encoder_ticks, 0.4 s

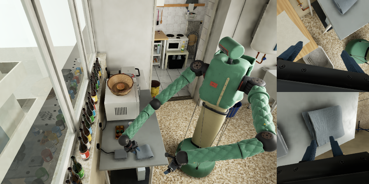R joints 49 24 -33 52 63 -111 -39, 901 -333 77, -40 32 -86, -67 53 51, 38. L joints 88 22 -111 78 107 -53 -41, 894 -16 177, -1 -34 -94, -100 -2 1, 110. Torso joints 922. Camera 1555 211 1379, -62 -50 -61, -64 77 1
2610,2321,1674,2638,2759,784,1603,38,3053,2304,789,2935,3263,1446,1584,110,922

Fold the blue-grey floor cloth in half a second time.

2517,2438,1626,2945,2731,861,1743,51,3053,2304,789,2934,3264,1446,1583,110,922
